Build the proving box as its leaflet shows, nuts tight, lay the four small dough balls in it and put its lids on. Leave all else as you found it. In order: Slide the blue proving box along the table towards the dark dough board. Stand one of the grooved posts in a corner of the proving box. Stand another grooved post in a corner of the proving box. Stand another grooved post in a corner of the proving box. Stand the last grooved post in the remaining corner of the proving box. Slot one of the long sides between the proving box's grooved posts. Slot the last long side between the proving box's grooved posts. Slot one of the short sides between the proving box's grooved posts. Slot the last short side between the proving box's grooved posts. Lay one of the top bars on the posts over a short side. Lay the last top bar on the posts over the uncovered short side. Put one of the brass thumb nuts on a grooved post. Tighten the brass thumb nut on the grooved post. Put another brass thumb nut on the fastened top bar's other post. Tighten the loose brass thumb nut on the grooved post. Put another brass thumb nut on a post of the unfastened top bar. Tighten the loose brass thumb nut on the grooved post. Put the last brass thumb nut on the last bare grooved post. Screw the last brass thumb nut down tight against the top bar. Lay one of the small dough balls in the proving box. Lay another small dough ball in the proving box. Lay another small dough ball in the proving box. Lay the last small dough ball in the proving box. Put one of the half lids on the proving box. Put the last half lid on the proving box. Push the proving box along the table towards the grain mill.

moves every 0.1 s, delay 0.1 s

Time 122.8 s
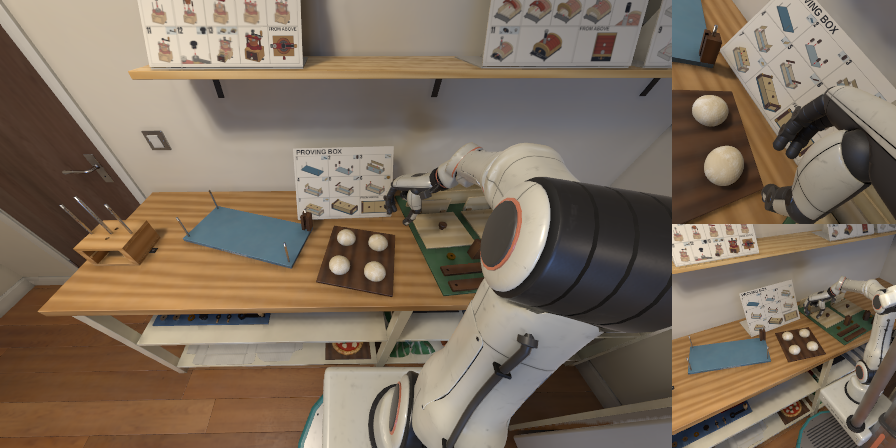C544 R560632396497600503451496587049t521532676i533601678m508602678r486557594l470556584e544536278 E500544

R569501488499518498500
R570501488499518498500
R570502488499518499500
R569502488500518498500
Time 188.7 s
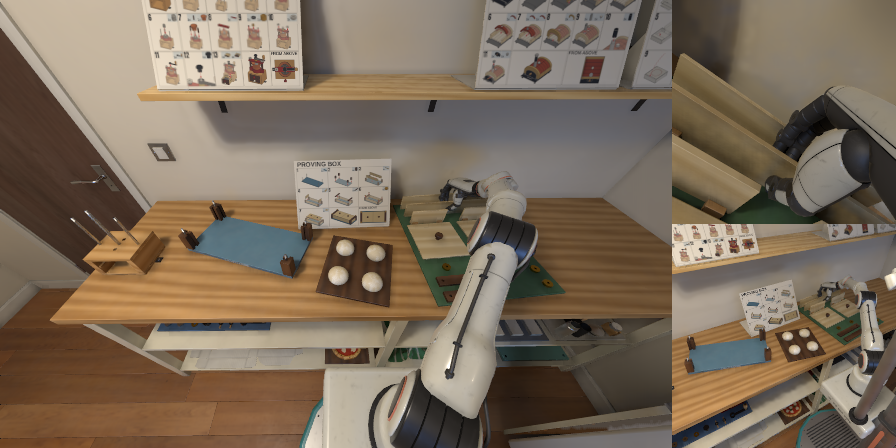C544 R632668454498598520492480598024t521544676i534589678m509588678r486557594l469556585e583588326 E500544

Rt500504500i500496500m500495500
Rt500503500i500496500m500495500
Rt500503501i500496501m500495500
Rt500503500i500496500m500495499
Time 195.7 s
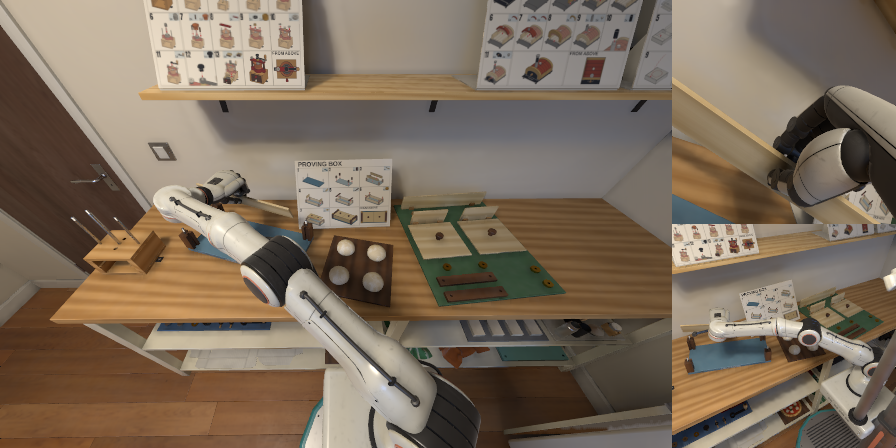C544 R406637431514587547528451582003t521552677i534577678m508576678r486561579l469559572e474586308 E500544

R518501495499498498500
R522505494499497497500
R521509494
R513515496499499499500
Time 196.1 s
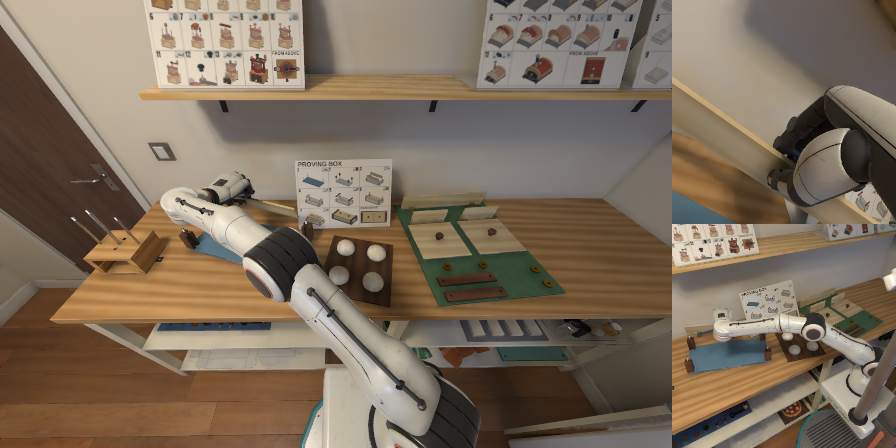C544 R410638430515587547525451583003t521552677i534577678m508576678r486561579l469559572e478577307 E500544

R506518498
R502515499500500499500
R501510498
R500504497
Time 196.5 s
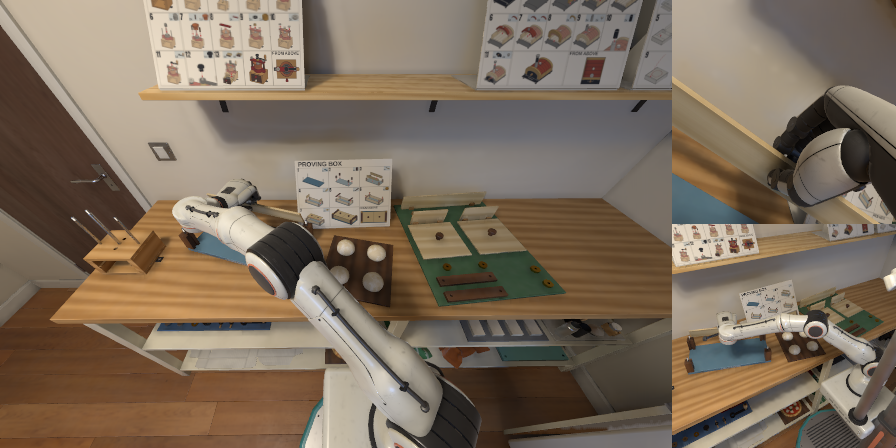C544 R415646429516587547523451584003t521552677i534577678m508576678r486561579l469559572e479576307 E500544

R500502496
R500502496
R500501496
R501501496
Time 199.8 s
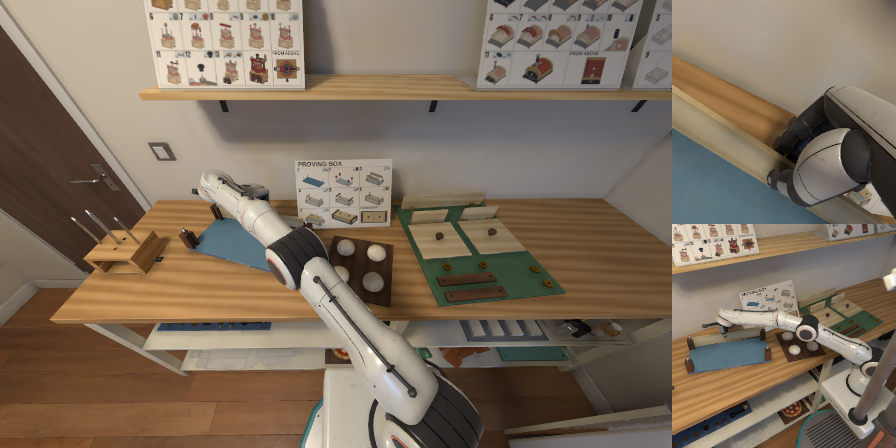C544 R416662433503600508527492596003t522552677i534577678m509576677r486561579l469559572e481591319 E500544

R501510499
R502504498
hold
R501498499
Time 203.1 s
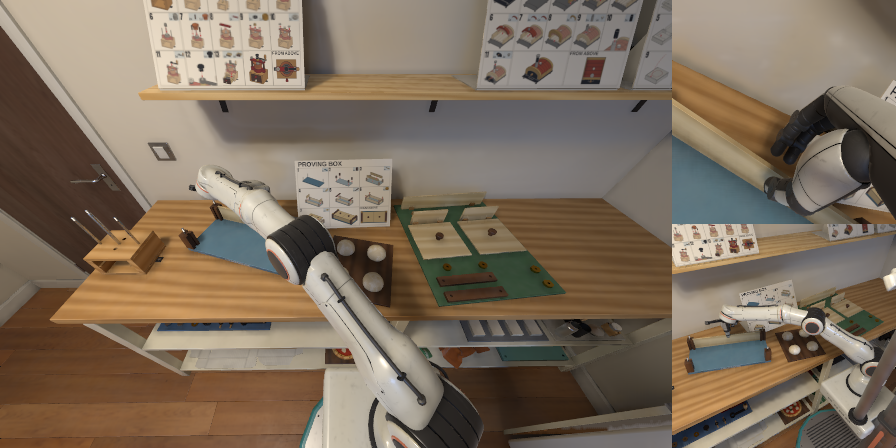C544 R420652427503600509527491596028t522542677i533591678m509591678r486558593l469556584e484579315 E500544

R524478464499500500500
R523479466
R521482471
R515487479
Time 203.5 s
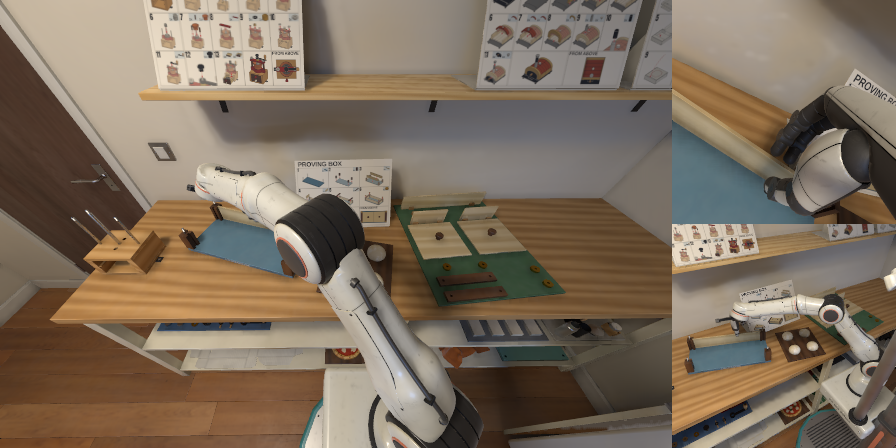C544 R429643413502600509526491596028t522542677i533591678m509591678r486558593l469556584e494559303 E500544

R509492488
R504497495
hold
hold
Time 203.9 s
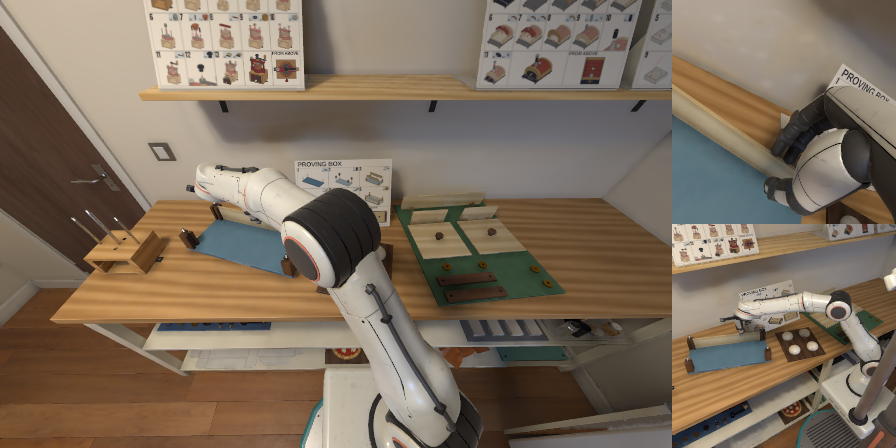C544 R432640408502600508527492596028t522542677i533591678m509591678r486558593l469556584e498553299 E500544

hold
B500497500
B500488500
B501474500
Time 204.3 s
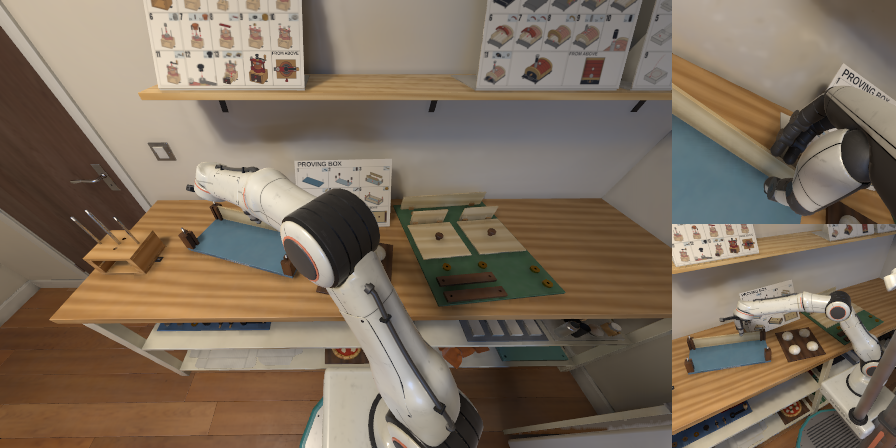C544 R432640409503600508527492596028t522542677i533591678m509591678r486558593l469556584e498553299 E500544

B501459500
B501449500
B501443500
B502441500
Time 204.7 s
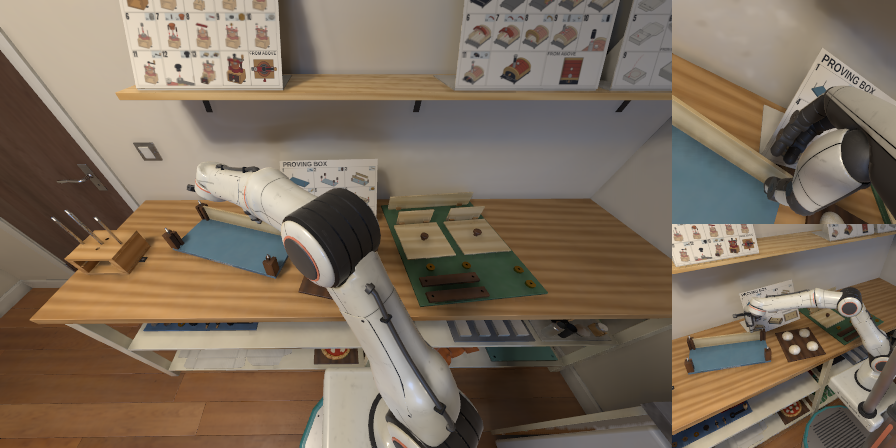C544 R432640409503600508527492596028t522542677i533591678m509591678r486558593l469556584e495553299 E500544

B502441500
B501449500
B501458500
B501469500
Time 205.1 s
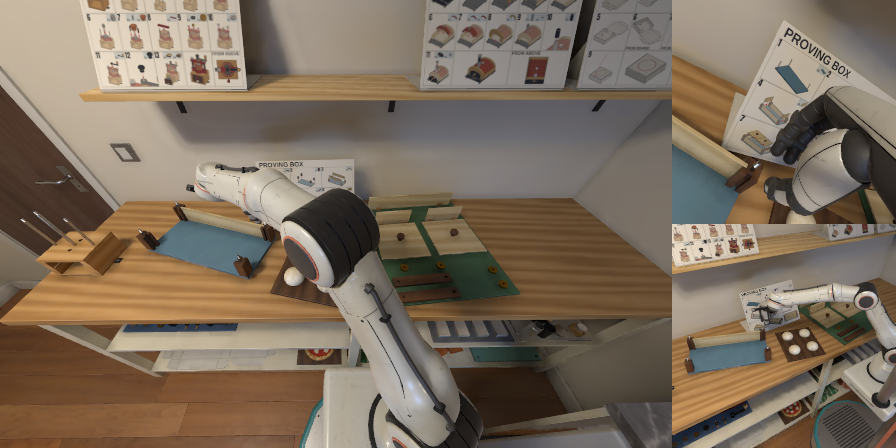C544 R431640409502600508527492596028t522542677i533591678m509591678r486558593l469556584e495554299 E500544

B501483500
hold
hold
hold
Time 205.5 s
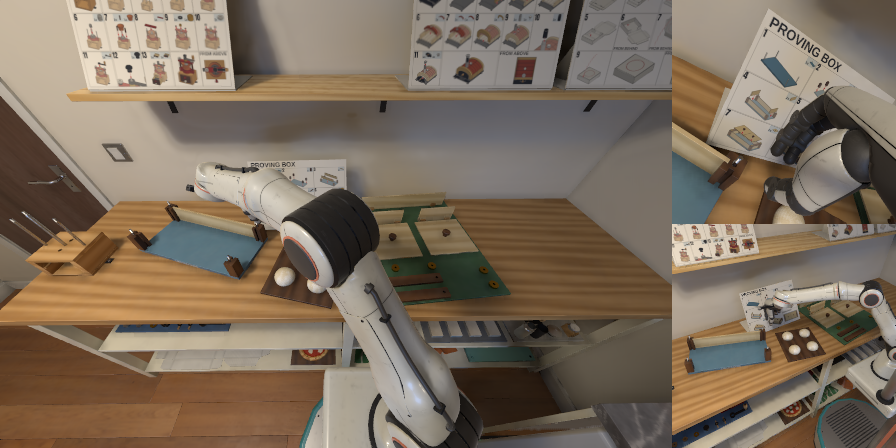C544 R431640408502600508527492596028t522542677i533591678m509591678r486558593l469556584e497554299 E500544

hold
R504498500t500501500i500499500m500499500
R513499503500499500500
R526500508500498500500
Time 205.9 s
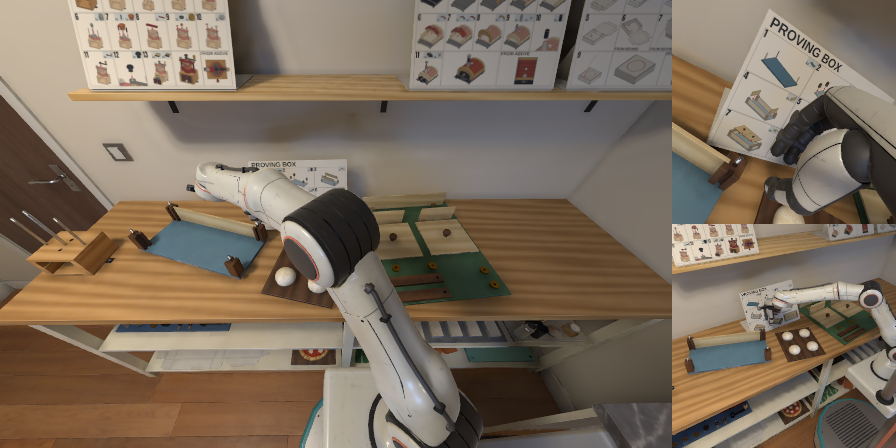C544 R432640409503600508526492596027t522542677i533590678m509591678r486558593l469556584e498553299 E500544

R542499515500497501500
R554499519499496501500
R561499521499496501500
R565500523499496500500
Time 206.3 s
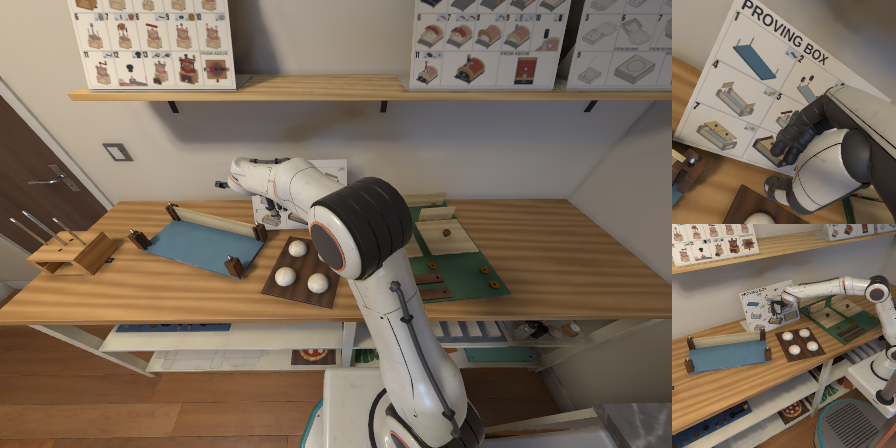C544 R451641416502600507521493597027t522543677i533590678m509590678r486558593l469556584e506549298 E500544

R566500523500496500500
R566500523500496500500
R566499523500496500500
R567500524499496500500
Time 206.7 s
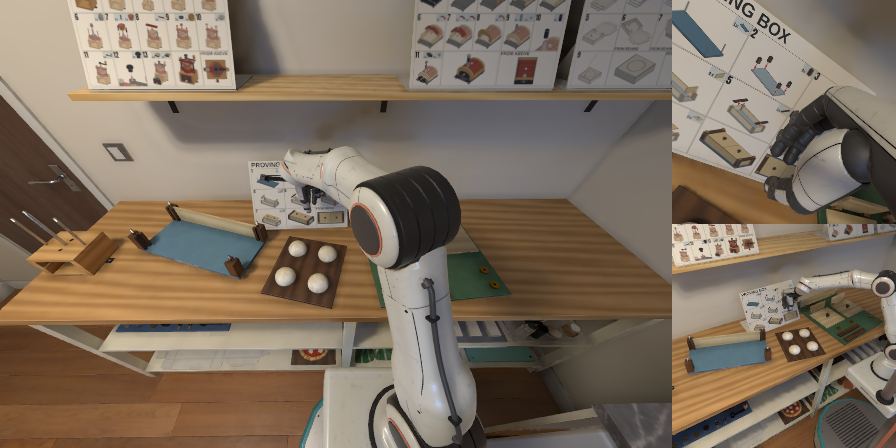C544 R476641424501600506515494599027t522543677i533590678m509590678r486558593l469556584e518545299 E500544

R566500524500496500500
R567500524500496500500
R566499523500496500500
R567499524500496500500
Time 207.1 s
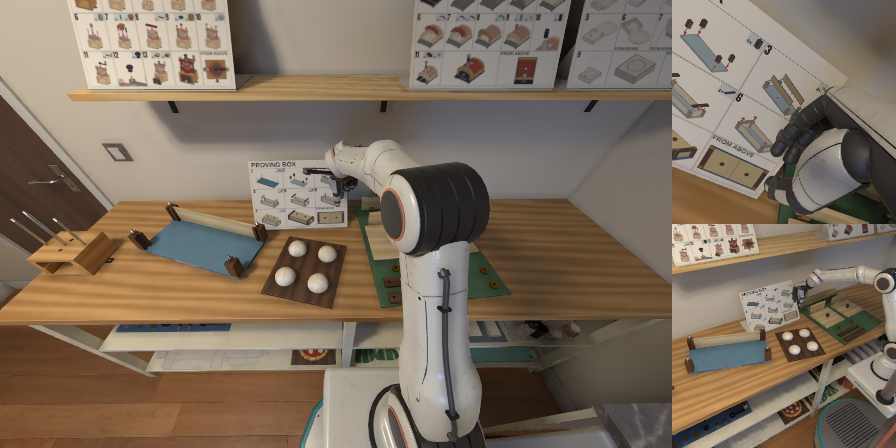C544 R508642436501600504508496600026t522543677i533590678m509590678r486558593l469556584e527545302 E500544

R567501524500496500500
R565500523500496500500
R566500523500496500500
R565500523500496500500
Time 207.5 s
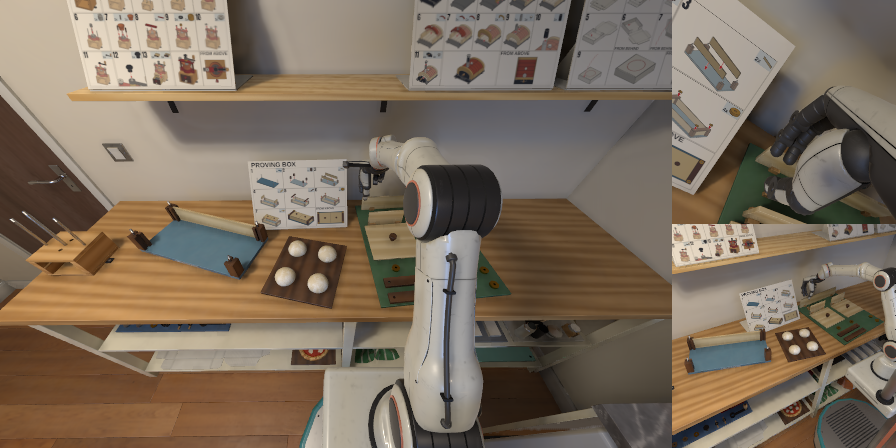C544 R536642446500600503501497600026t522543677i533590678m509590678r486558593l469556584e537549310 E500544

R567501524500496500500
R567501524500495500500
R565502524501496500500
R560505525501496500500
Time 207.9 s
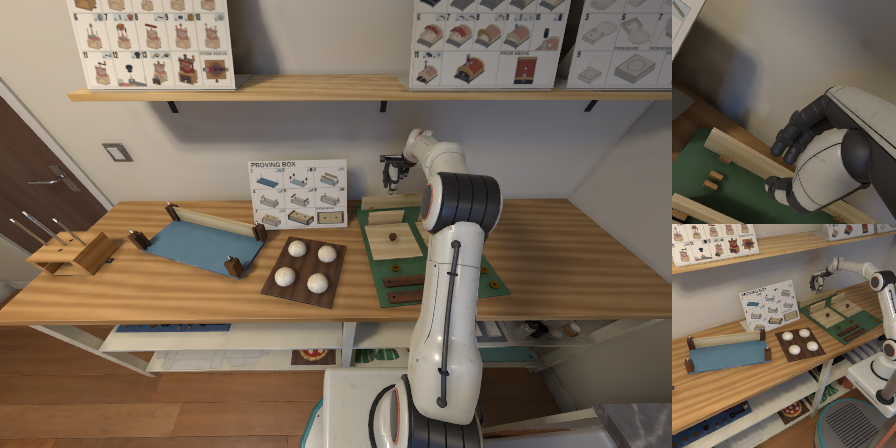C544 R565643456499600501494499600026t522543677i533590678m509590678r486558593l469556584e549559321 E500544

R546516526
R529529524501499500500
R512532515
R503525505501500499500
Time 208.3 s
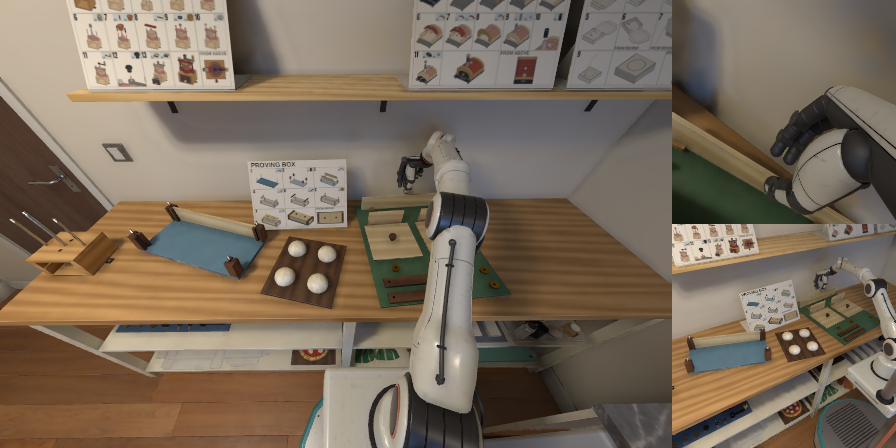C544 R582652466499600501490499600026t522543677i533590678m509590678r486558593l469556584e560579333 E500544

R499512500
hold
hold
hold
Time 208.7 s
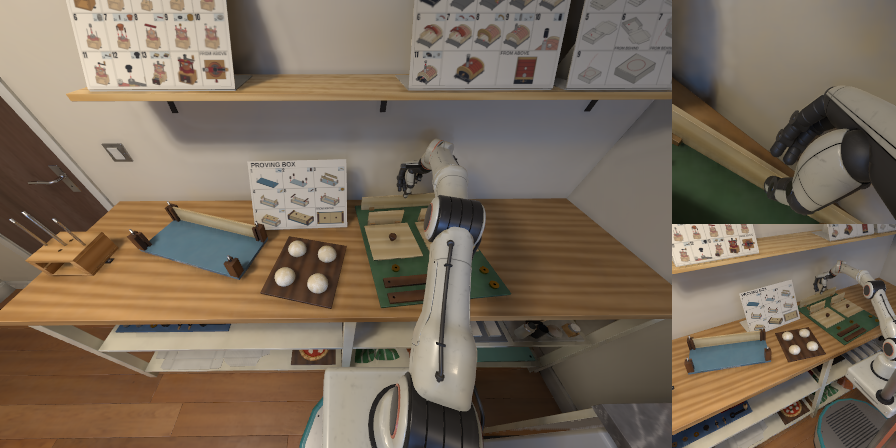C544 R583657467499600501490499600026t522543677i533590678m509590678r486558593l469556584e560582335 E500544

hold
hold
R498499499
R497500499
hold
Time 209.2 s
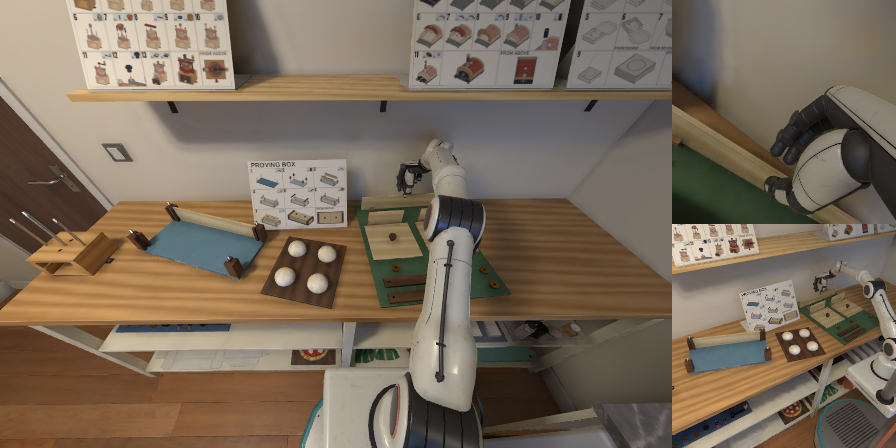C544 R582657467500600502490498600026t522543677i533590678m509590678r486558593l469556584e560582335 E500544

hold
hold
R501511499501501500500
R501523500
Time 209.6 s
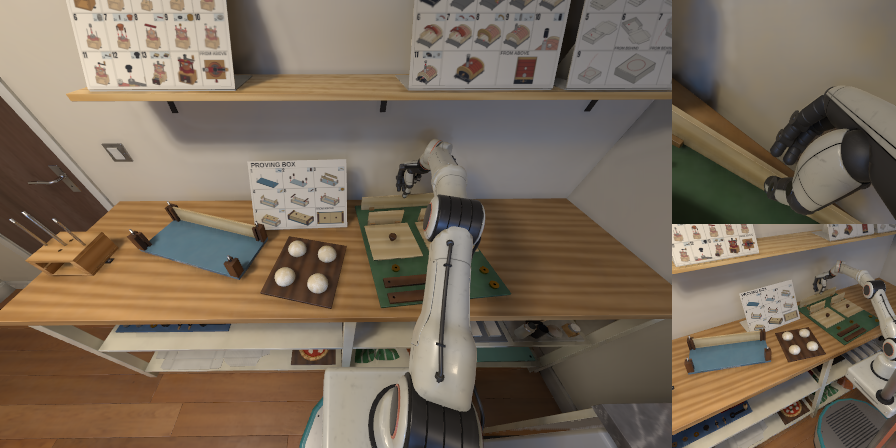C544 R582658467500600502491498600026t522543677i533590678m509590678r486558593l469556584e560581335 E500544

R500527500
R500520500
R500510499
hold
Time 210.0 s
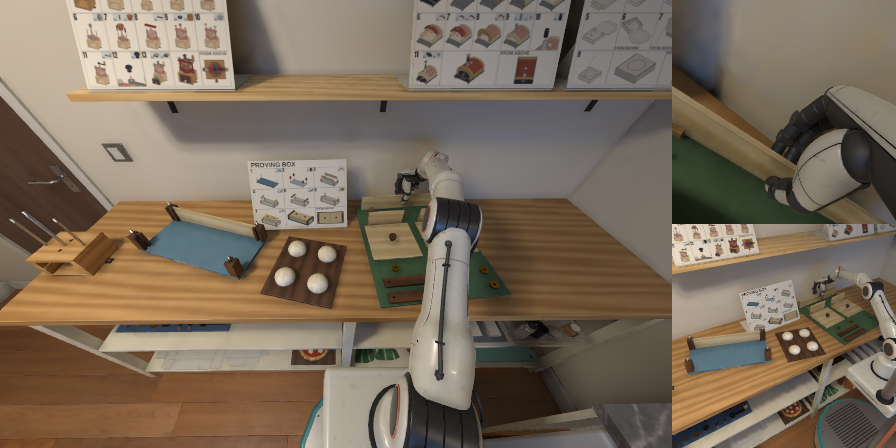C544 R582668467500600502491498600026t522543677i533590678m509590678r486558593l469556584e560584336 E500544

hold
Rt500504500i500497500m500497500
Rt500506500i500495500m500495500
Rt499506500i500495500m500495500
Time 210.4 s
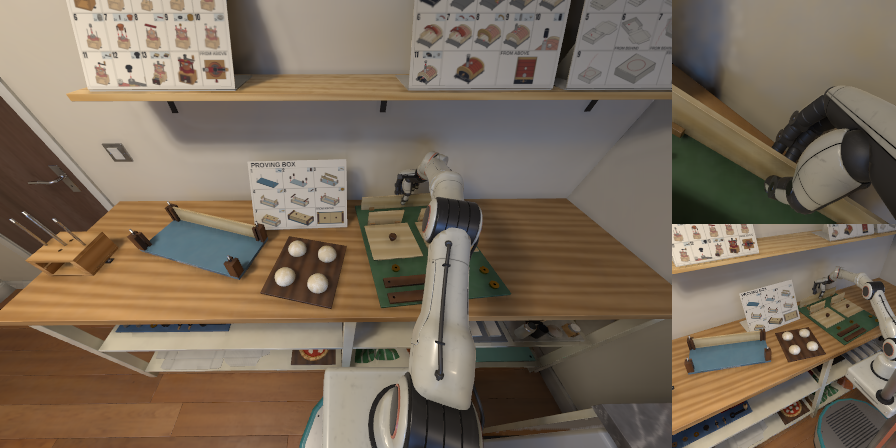C544 R582668467500600502491498600023t522545677i533588678m509589678r486558593l469556584e560584336 E500544

Rt499506500i500495500m500495500
Rt500506500i500495500m500495500
Rt500506500i500495500m500495500
Rt500506500i500495500m500495500
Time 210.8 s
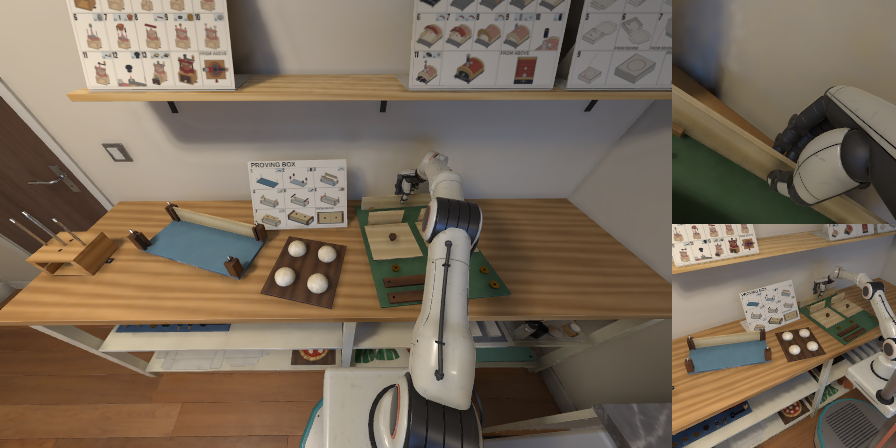C544 R582668467500600502491498600008t521552677i533582678m509582678r486558593l469556584e560584336 E500544

Rt500501500i500494500m500495500
Rt501507497i499497498m499498498l501500499
Rt501514495i499495498m499496497r500500496l501501496
Rt502521492i498494496m499494496
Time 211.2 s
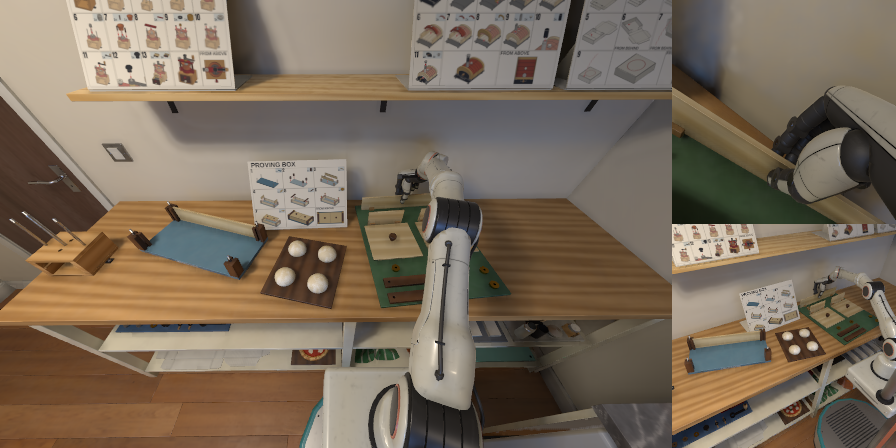C544 R582668467500600502491498600005t521554677i534579678m509579678r486558593l470556584e560584336 E500544

Rt502518494i498492497r500500496l501501496
Rm500492497r500500496l501501497
Ri499491497r500500496l501501497
Rr500501496l500501497
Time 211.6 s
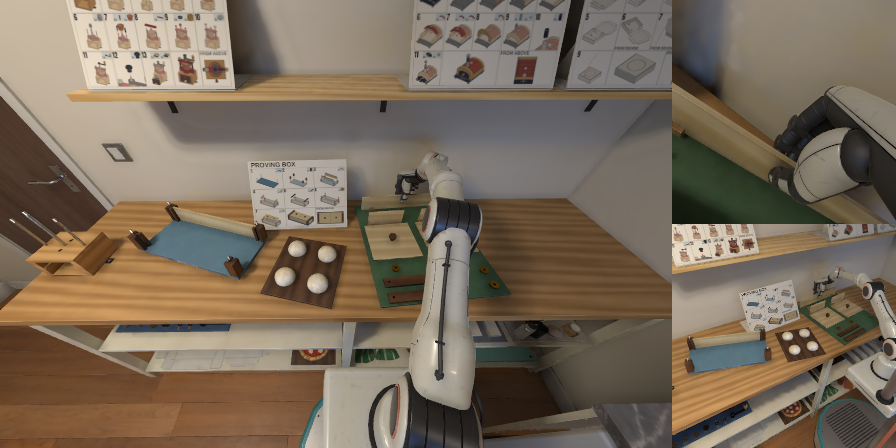C544 R582668467500600502491498600003t521556676i533580678m509580678r486558587l470557579e560584336 E500544

Rr500501496l500500497
Rr499501496l500501497
hold
R500498499m499492496r499501497l500501497
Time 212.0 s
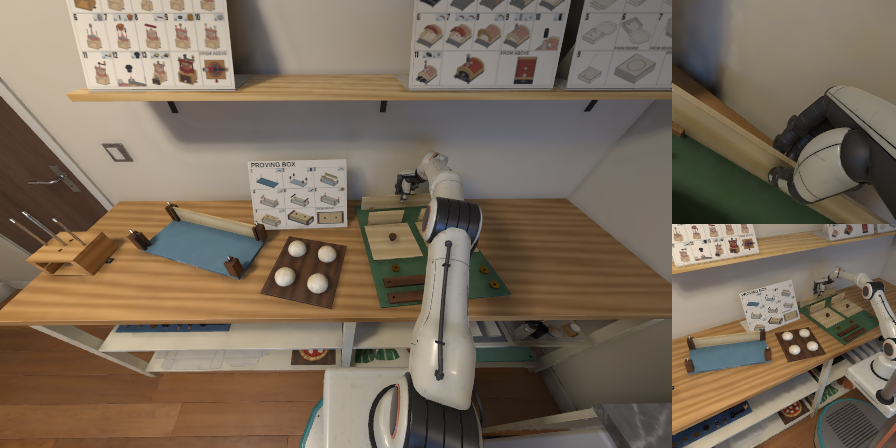C544 R582668467500600502491498600003t522556676i534580678m509580678r486558582l470558575e560584336 E500544

hold
Rr500502498
hold
hold
R500487499
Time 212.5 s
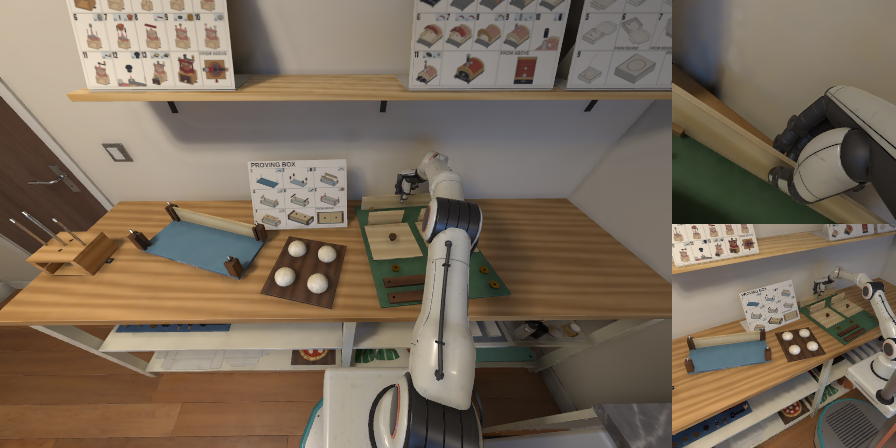C544 R582668467500600502491498600003t522556676i534580678m509580678r486560580l469559572e560584336 E500544

R499475499
R499463498
R498460493
R496461480
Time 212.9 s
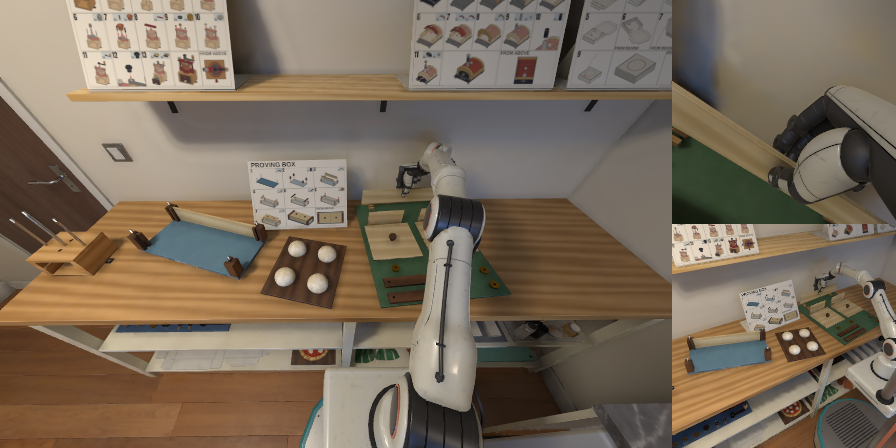C544 R582657467500600503491497600003t522556676i534579678m509580678r486560580l469559572e560581334 E500544

R494465466
R492469456
R491473451
R491478453499500500500
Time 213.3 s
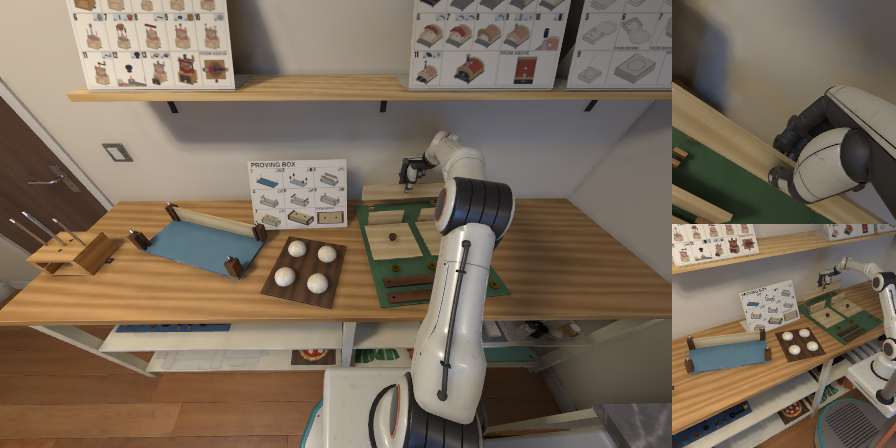C544 R579643452500600504492496600003t522556676i534579678m509580678r486560580l469559572e557563323 E500544

R492482460
R494486470
R496490480
R498495489
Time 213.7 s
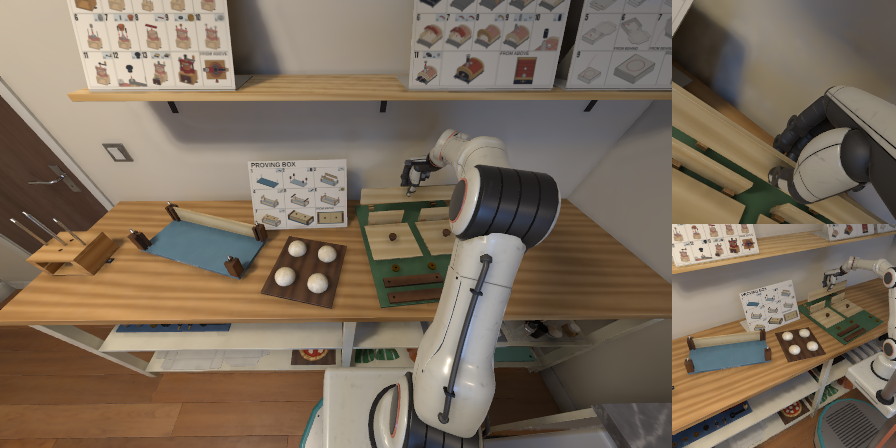C544 R576636438500600504492496600003t522556676i534579678m509580678r486560580l469559572e553549307 E500544

R500499495
hold
R500499499
hold
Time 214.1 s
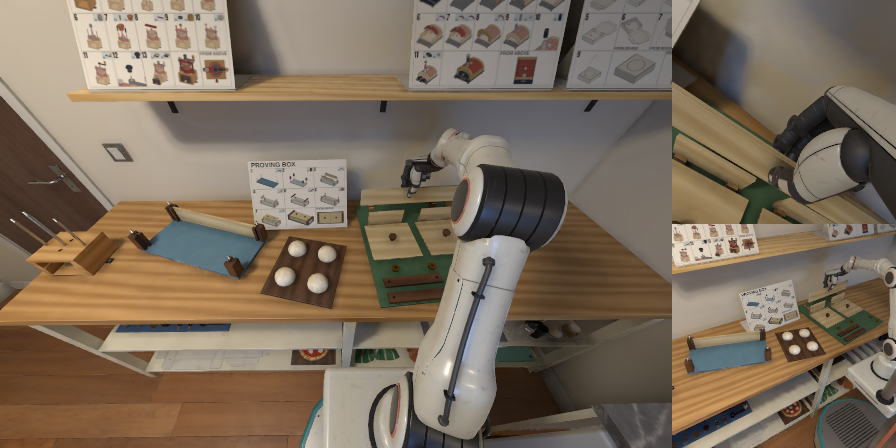C544 R576636436500600503492497600003t522556676i534579678m509580678r486560580l469559572e552548305 E500544

B500505500
B500516500
B499530500
B499542500
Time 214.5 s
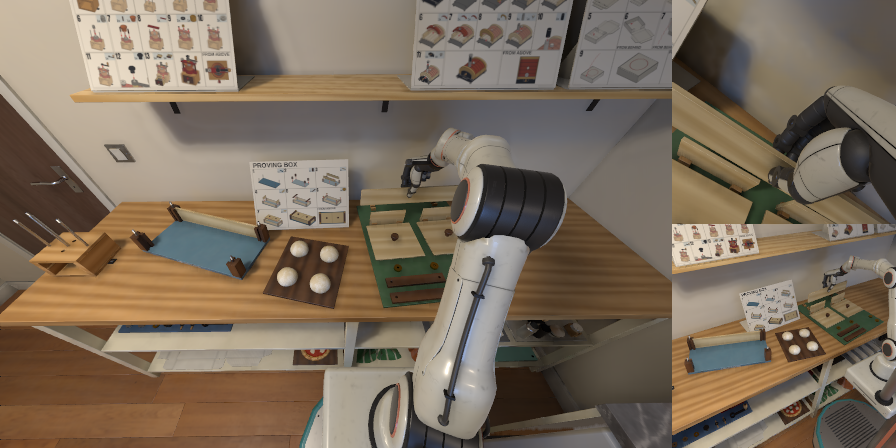C544 R575636436499600502492497600003t522556676i534579678m509580678r486560580l469559572e553548306 E500544

B499551500
B499558500
B498561500
B498563500
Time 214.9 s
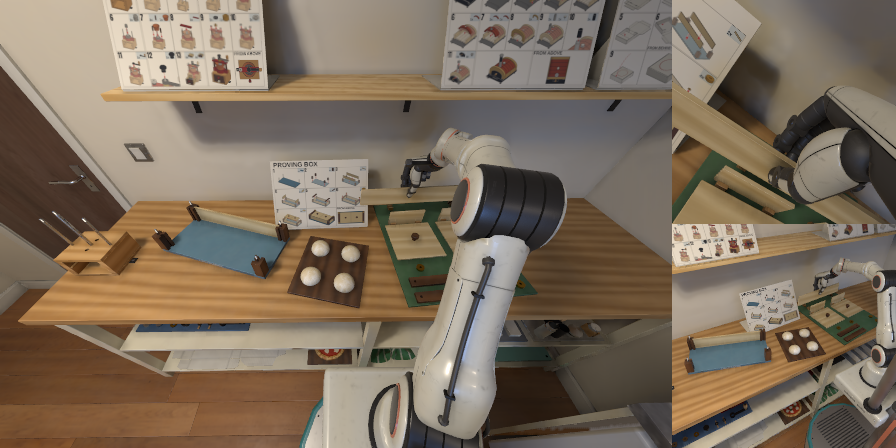C544 R576636436499600502492497600003t522556676i534579678m509580678r486560580l469559572e555548306 E500544

B499560501
B499554501
B499546500
B499535500
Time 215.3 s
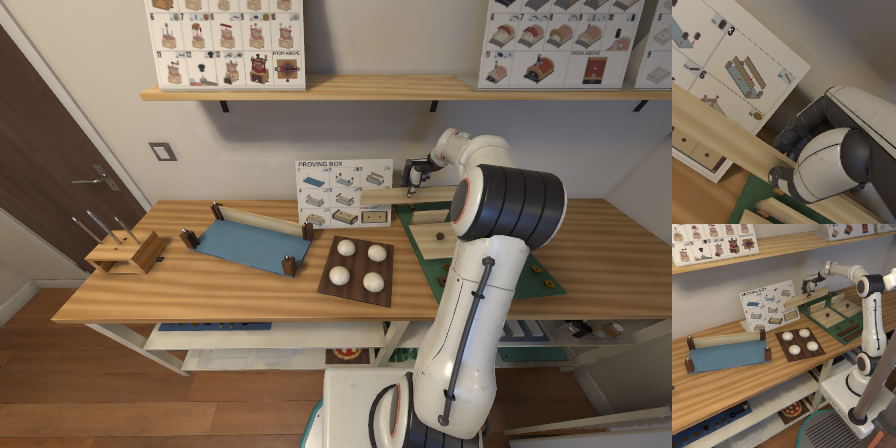C544 R576635436500600502492498600003t522556676i534579678m509580678r486560580l469559572e555548306 E500544

B500522500
B500509500
hold
hold
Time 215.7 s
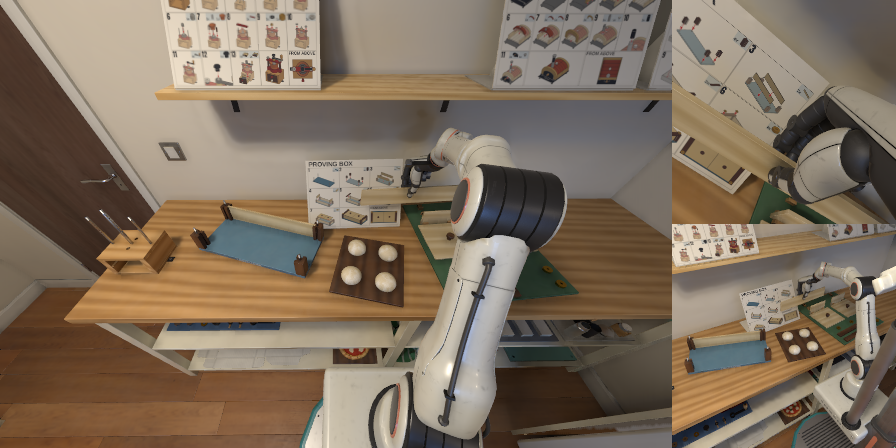C544 R576635436500600502492498600003t522556676i534579678m509580678r486560580l469559572e553548306 E500544

hold
hold
hold
hold
R488499495501501500500i497490496
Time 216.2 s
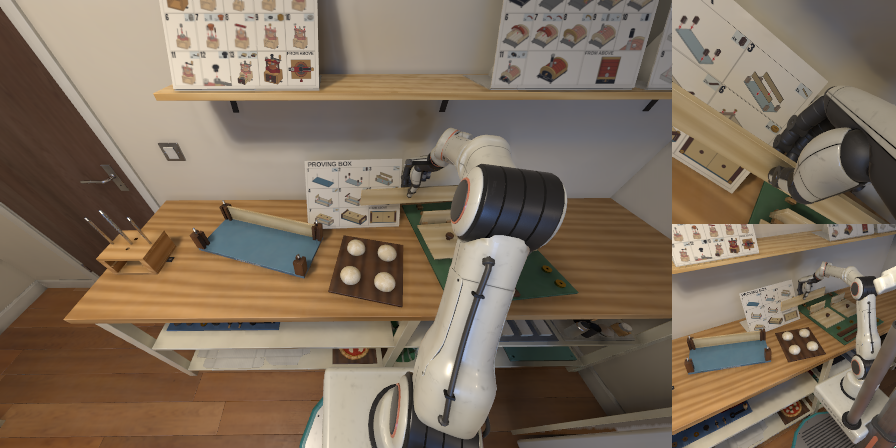C544 R576635436500600502492497600003t522556676i534579678m509580678r486560580l469559572e552548306 E500544

R475499491502502500500
R459498486503503499500
R449498483504503499500
R439498481504504500500
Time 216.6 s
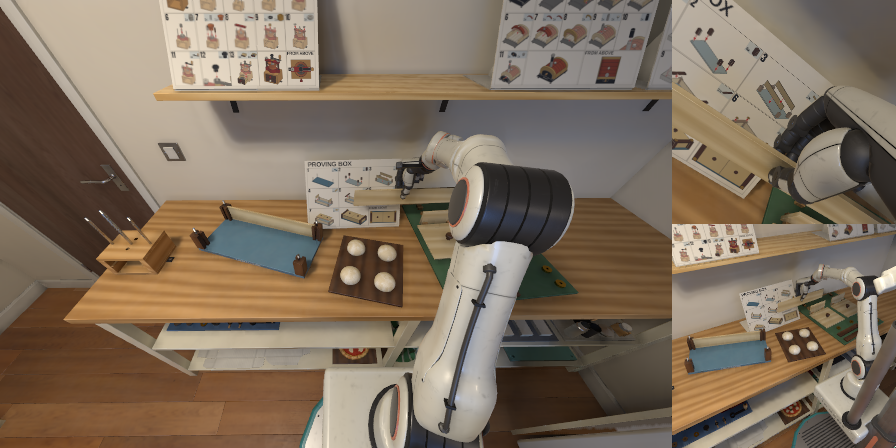C544 R566636433500600505495495600003t521555676i533579678m509580678r486560580l469559572e548544300 E500544

R436499479504504500500
R442499481504503499500
R450499484503503500500
R456499486502503501500
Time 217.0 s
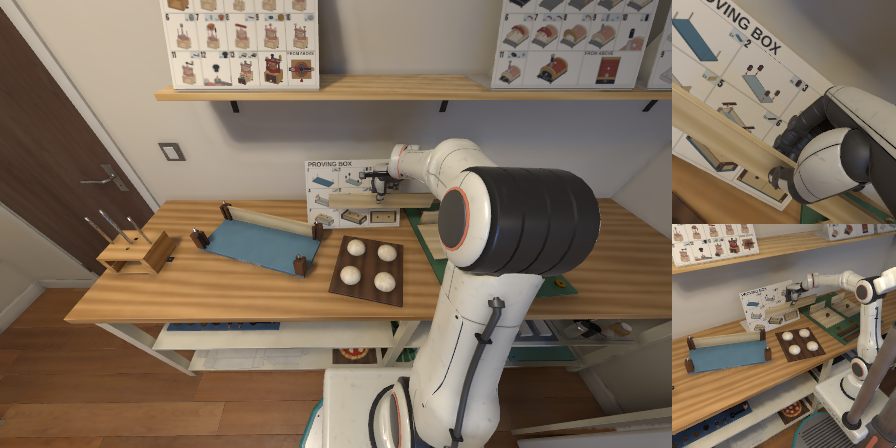C544 R541635426502599512500488599003t521555676i533579678m509580677r486560580l469559572e539538289 E500544

R462499487502503501500
R466498488502502500500
R467498489502502500500
R466499489502503500500
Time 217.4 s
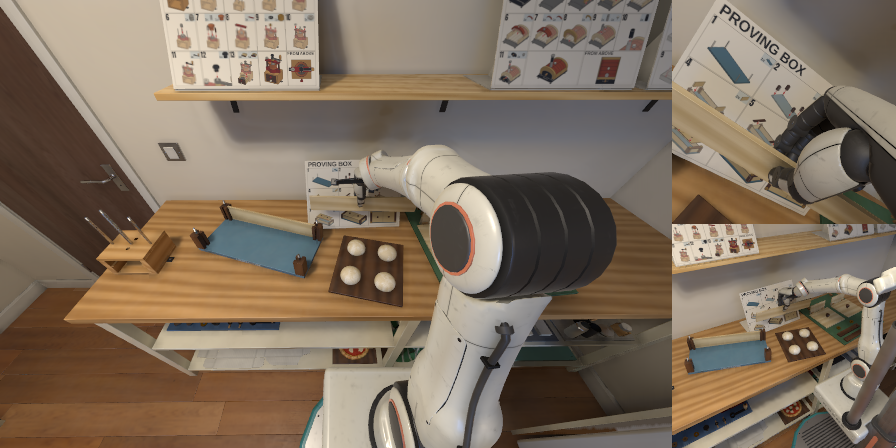C544 R523635421503599516504484599003t521555676i533579678m509580677r486560580l469559572e535536283 E500544

R459499487503503501500
R454499484503503500500
R446499482503503500500
R440499481504504500500
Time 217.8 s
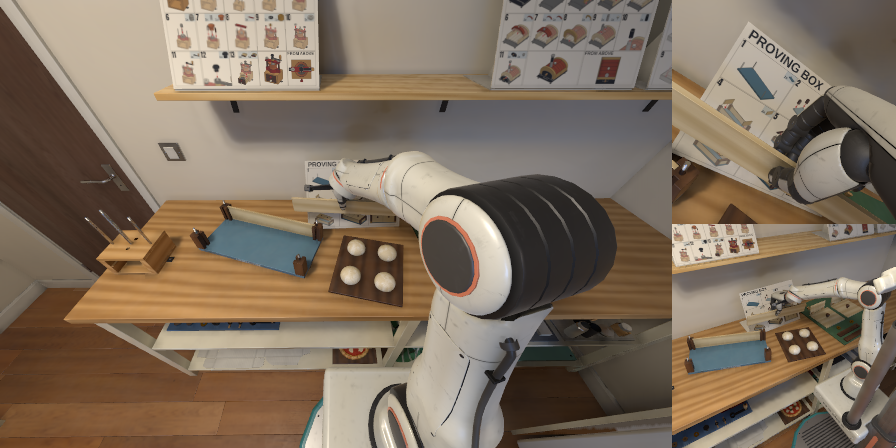C544 R506635417503598520509480598003t521555676i533579678m509580678r486560580l469559572e531536280 E500544

R436500480505505500500
R435500479505505500500i499491497
R436499480504504500500
R436499480504504500500
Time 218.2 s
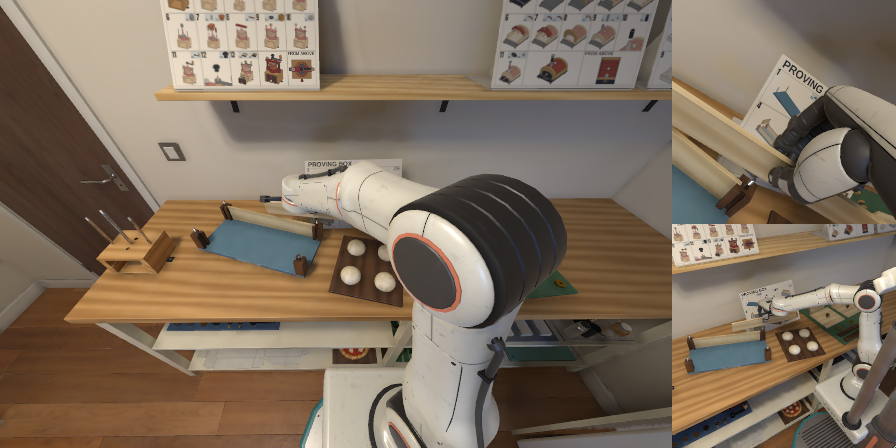C544 R479635409506596527516473595003t521555676i533579678m509580677r486560580l469559572e524537281 E500544

R437499480504504500500
R436500479504504500500
R435500479504504500500
R437500480504504500500
